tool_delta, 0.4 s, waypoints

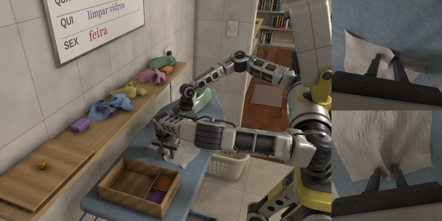R 70 759 1097, -9 97 -22, -92 0 39, 32. L -6 759 932, 9 97 22, -92 0 38, 32. Base. Camera 1653, -1 50 87, 100 2 0

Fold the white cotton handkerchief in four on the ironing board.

R499500505500500500495 L502500506500500500496
